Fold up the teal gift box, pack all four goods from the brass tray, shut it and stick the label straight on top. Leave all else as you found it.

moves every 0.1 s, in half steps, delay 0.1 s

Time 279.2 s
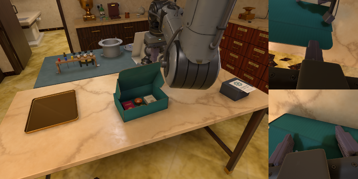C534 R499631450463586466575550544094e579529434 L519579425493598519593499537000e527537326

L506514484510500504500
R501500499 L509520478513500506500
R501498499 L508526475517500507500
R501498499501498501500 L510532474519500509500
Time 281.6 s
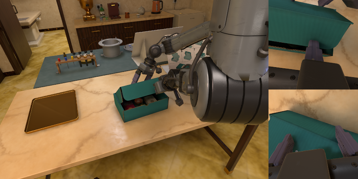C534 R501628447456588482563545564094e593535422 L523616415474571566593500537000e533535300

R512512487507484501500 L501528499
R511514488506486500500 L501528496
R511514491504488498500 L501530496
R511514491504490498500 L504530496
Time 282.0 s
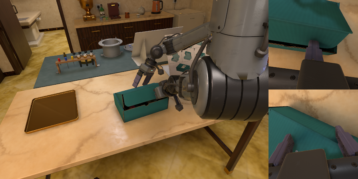C534 R501628446455588483555543572094e595536422 L523622413474571565593500537000e534535302

R512516492504492498500 L505526497
R512518492504492498500 L504524496
R511516494504492498500 L503516497
R510514495
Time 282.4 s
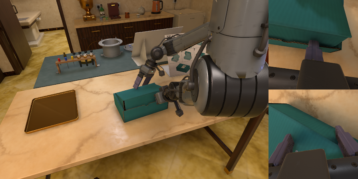C534 R502630445455587482551542575094e596536423 L524629412474571565593500537000e535536304

R508510497503496497500
hold
hold
L498472490496500499500
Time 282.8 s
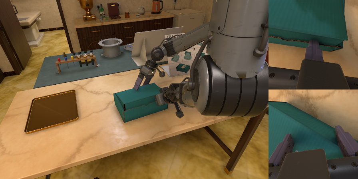C534 R502631445455587482550541576094e595535424 L524629411474571565593500537000e535536305

L490444481488500495500e478490456
L465438491474498490500
L441444515465498485500
L433470539471500488500
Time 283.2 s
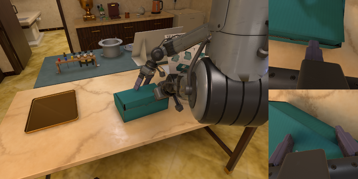C534 R502631445455588482550541576094e596536424 L520620409477579557593500538000e531534299

R507502501 L442502547480502493500
R512474508 L468528530488500495500
R519442514502502494500 L492540503
R552428514502514486500 L505544491500500500500
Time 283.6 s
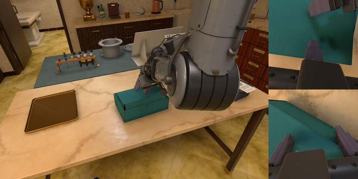C534 R503629446456588482550540577094e597536423 L508619417483588544593500538000e526536310

R587430513501528474500 L504540493
R613438512504538466500 L504534496
R618442509503540463500 L503526497
R622446507502542462500 L501514499
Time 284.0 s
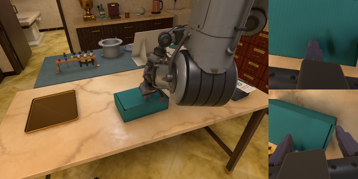C534 R520613449469595491569528566094e612537413 L509627416482588544593500538000e526537312

R618448509503542463500 L501506499
R599456505504534469500
R574468501503524476500
R540482500501514487500
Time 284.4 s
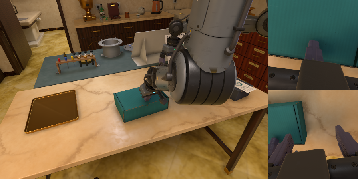C534 R545602450494600499590506543094e626536406 L509629416482588544593500538000e527537313

R513494501500504494500
hold
hold
L502478494
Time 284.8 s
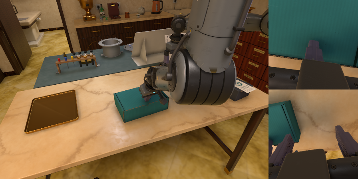C534 R550600451500600500592500538094e628535406 L509629416482588544593500538000e527537313

L502450491497500500520
L491426495490500496500
L482414502478500491500
L469412507468502488500
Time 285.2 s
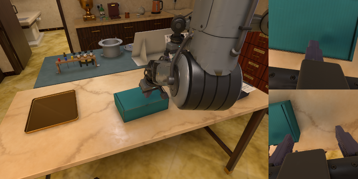C534 R550600450500600500592500538094e628536406 L509619415484590541593500538000e526536309

L462416512464502487500
L467432510468500488500
L478452507477500490500
L490476502488500495500
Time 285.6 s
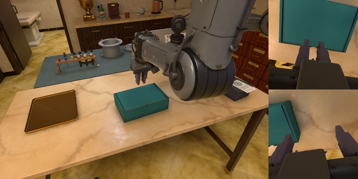C534 R550600451500600500592500538094e628536407 L502602416493598518593500537020e529537320

L496494502496500499500
hold
hold
hold
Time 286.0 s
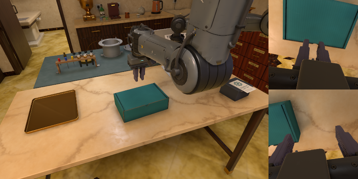C534 R550600451500600500592500538094e628536407 L500599417495599513593500537020e530537324

L500496503501500501500
L496490510503502503500
L491482522506502505500
L486472533508504509500
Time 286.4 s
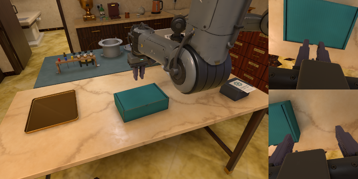C534 R550600451500600500592500538094e628536407 L500597418494599515593501536020e530537324

L484460542511504512500e460496512
L485450550513506512500e453494514
L483444555515508516500
L485438559517510517500
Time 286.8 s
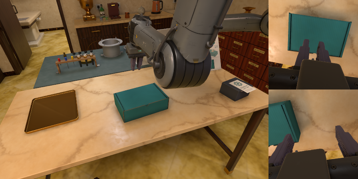C534 R550600451500600500592500538094e628536407 L496588428485596524594507533020e522536326

L488434559518510516500e439484521
L494430558519512517500e428478521
L496428553520514520500e423472520
R500500500 L503430545519514517500e422464519
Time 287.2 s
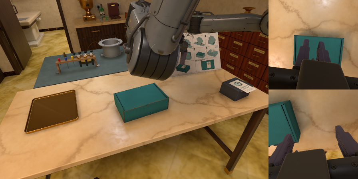C534 R550600451500600500592500538094e628536406 L494572441474589538595516526020e507533331

L504434538518516516500e419458519
L505440531516518515500e419450519
L511444523518518510500e419444516
L515450516517518505500e421438513
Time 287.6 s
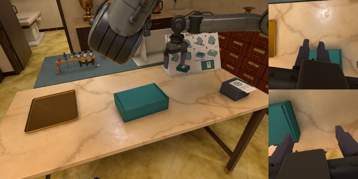C534 R550600451500600500592500538094e628535407 L495558449469579553595525517020e489523335

L516458503513520501500e424432510
L519464493508522494500e427426507
L520472480504520490500e431420506
L518480465498518485500e438416501
